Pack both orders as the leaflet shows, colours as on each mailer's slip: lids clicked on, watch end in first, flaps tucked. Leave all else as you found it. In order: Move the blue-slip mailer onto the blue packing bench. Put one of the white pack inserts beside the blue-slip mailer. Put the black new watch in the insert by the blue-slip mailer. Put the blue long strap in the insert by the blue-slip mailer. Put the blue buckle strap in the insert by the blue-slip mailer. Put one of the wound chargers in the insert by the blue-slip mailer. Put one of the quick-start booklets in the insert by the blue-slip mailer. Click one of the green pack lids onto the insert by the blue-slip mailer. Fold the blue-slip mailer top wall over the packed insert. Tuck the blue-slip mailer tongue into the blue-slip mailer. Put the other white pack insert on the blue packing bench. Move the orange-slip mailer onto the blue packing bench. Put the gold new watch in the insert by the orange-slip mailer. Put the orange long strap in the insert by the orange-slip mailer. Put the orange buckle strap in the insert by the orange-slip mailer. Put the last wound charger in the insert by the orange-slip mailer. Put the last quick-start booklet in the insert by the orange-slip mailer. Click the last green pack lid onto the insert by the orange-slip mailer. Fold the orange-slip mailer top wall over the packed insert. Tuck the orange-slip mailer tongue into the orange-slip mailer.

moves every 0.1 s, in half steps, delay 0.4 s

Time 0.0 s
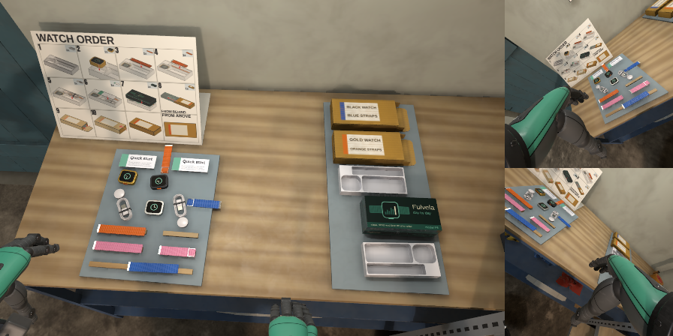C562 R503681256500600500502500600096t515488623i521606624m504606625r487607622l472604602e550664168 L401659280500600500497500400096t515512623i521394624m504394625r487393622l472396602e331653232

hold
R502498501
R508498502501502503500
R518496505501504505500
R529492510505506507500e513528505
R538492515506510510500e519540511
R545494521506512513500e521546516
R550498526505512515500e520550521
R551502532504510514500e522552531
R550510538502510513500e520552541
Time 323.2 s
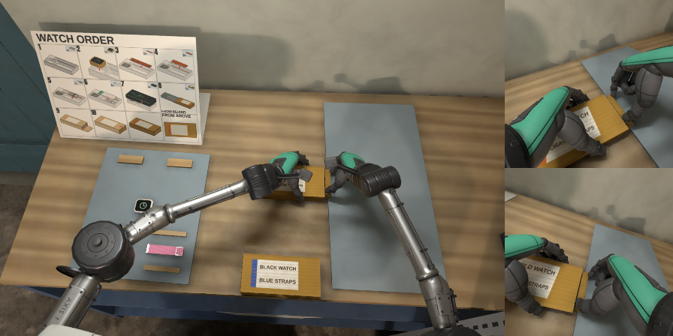C562 R544716355465594498524511596032t518515625i514579625m506543575r490540566l479539560e575673250 L524719356546588492484500401085t515508624i521407626m504408626r487409622l472404607e423668295

R497510498508498498500t496497500
R497508498507498500500i502501500
R497506498505496499500t495497499
R496504500504494500500
R496504500503494499500t494497500
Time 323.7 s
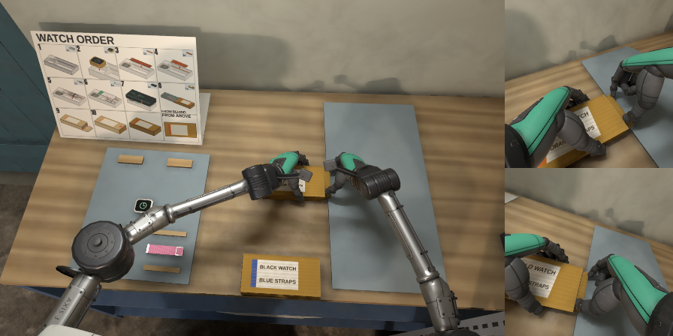C562 R544716354466594501524508597033t517514625i515580626m506543575r490540566l479539560e576673249 L524719356546588492484500401085t515508624i521407626m504408626r487409622l472404607e423668295

R495504501500494500500t493497500
R495504501500494500500 Lt500461501i500518501l500502501
Rt493496500
Rt493496500
Rt492496500i503500500
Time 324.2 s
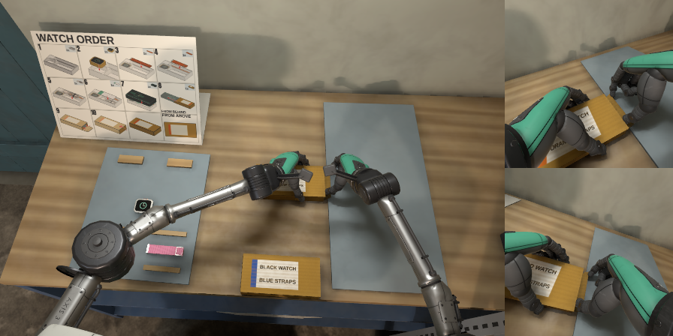C562 R544716354466594504522504597033t517514624i515581625m506543575r490540566l479539560e577673247 L524719356546588492484500401085t516508624i521407626m504408626r487409622l472404607e423668295

hold
Rt492496500
Ri503499501 Lt498461501i501519501m501511500
Rt492496500
hold
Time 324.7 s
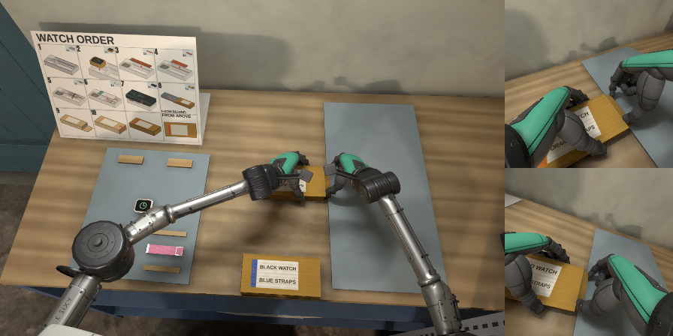C562 R543716355466594503521504598033t516514624i514581625m506543575r490540566l479539560e577673247 L524719356547588493484500401085t516508624i520407626m503408626r487409622l472405607e423668295

R497504498t492495499
R499504497503504499500i504499500 Lt496461501i501520500m501511499
R502502497504512498500
R504504498498516499500t492496499
R505504499493516500500i502499500
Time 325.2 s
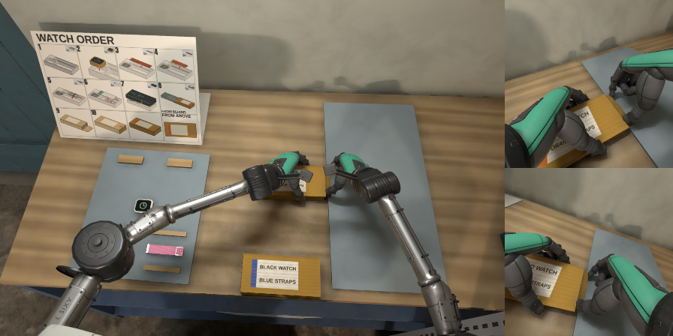C562 R543716355466594503521504598034t516514625i514581626m506543575r490540566l479539560e577673247 L524719356547588493484500401085t517507624i521407626m504408626r487409622l472405607e423668295

R506508501484510504500i501499500
R502510504480500507500t499500500i500498500
R495508504485490505500t505507500i499494499m500500498r500500499l500500499
R492506502494482503500t506514500i499489499m500500497r500500497l500500497
R490504501499480502500t505516499i500486499m500500497l501500497
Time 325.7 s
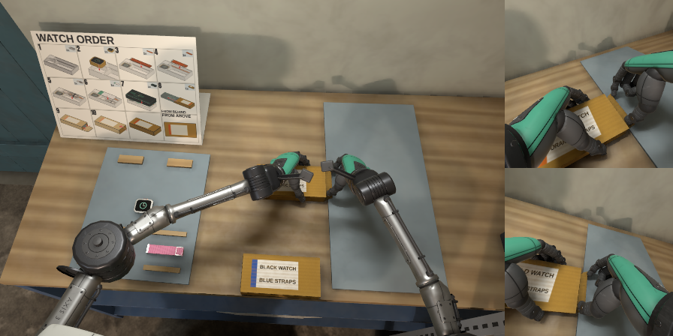C562 R545716354466594504534508594036t511511624i517581626m506543575r490540566l479539560e577673247 L525719356547588492484500401085t516508624i521407626m504408626r488409622l472404607e423668295

R488506500499484502500t503509499i501491499m500500497r500500497 Lt498461501i500518500
R489508498499490502500t501501500i501497500m500500497r500500497l501501497
Rt500497500i501501500m500500497
R496510500t499496501i500502501m500500497r500500497
Rt499495501i501503501r500501499l500501499
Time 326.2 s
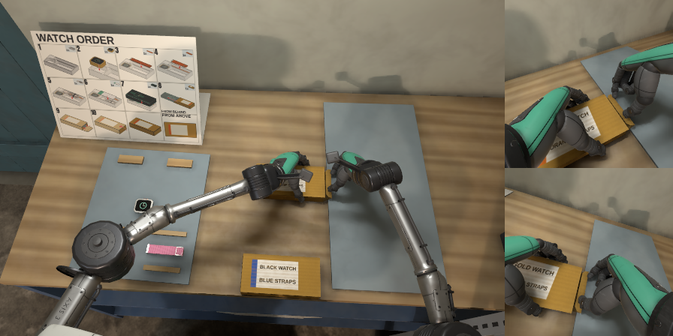C562 R544716355463593493524516596021t515522624i515573625m506543572r490540564l479539557e574674252 L524719356546588492484500401085t514508624i521408626m504408626r488409622l472404607e423668295

R496510500501498498500t499494501i501504501m500501500l500500501
R498508496509504496500m500500502r500501502
R500506496515510495500t499494500i500505500m500500503l500499502
R500506496514510496500m500500503r500500502l500499502 Lt500461501
R499506497508508498500i500502500r500500502
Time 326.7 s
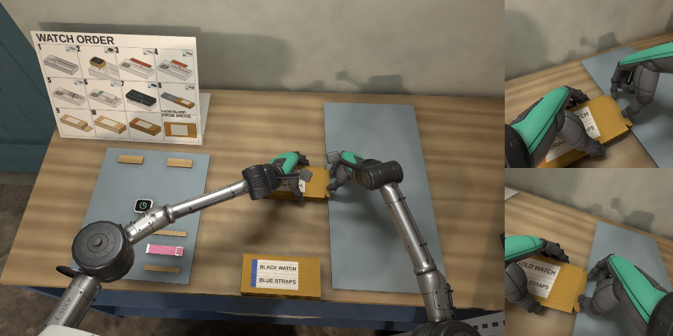C562 R544716355463593492522517596023t516521624i515574625m506544567r490540560l479541554e574674252 L524719356546588492484500401085t514508624i521408626m504408626r488409622l472404607e423669295

R498506499505504499500t501496501m500500502l500500502
hold
Rr500500501
Lt502461501
Rm500500501
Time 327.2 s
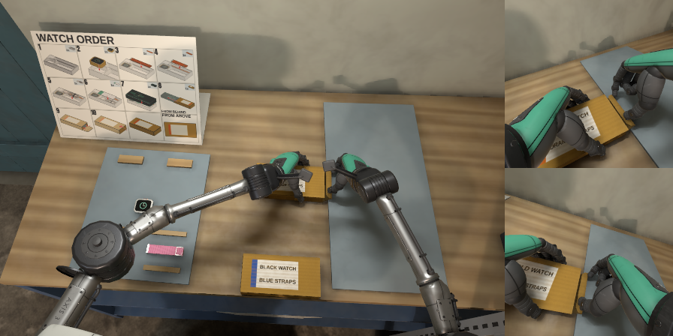C562 R545716354466594503529507595028t514518624i515579625m506544571r490541563l479539557e576674248 L524719356546588492483500401085t514508624i521408626m504408626r488409622l472404607e423669295

R498506499500502500500i501500500
R500504496501514498500
R503504495501524498500
R504506498493522500500e499494506
R504510500484514504500t502496500i500501500m500500501r500500502l500500501
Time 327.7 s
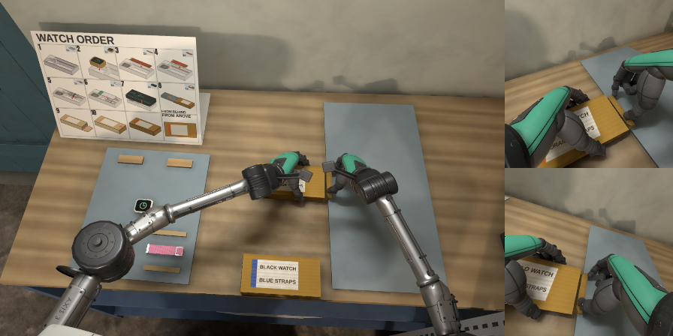C562 R545716354467594504530506595029t513517624i515579625m506544573r490541564l478539558e577674247 L524719356547588492483500401085t514508624i521408626m504408626r488409622l472404607e423669295

R503510502483506506500t502495500
R501510503484496507500t501495500r500499501
R498506503493488505500t501496500
R495502504499484502500
R495500501502486501500
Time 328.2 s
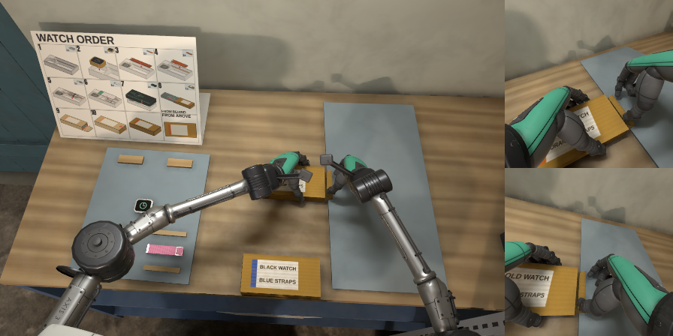C562 R545717354466594502543514589031t515516624i515579625m506544574r490541565l478539559e576673249 L524719356547588492483500401085t515508624i521407626m504408626r488409622l472404607e423669295

R495500501502490501500t499498500
R497500501502494501500t499499500
hold
hold
Rt498500500
